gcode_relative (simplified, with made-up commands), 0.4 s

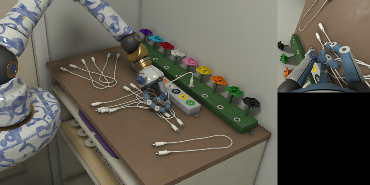R 545 -151 888, 16 -70 -70, -15 68 -71, 22, tips 0 29 102, 12 7 147, -12 7 147. Base. Camera -67 -922 1585, 45 70 -55, 85 -52 4

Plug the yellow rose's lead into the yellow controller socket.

G91 G1 X0.1 Y1.3 Z-21.1 A-0.1 B0.1 C0.4 S21.8
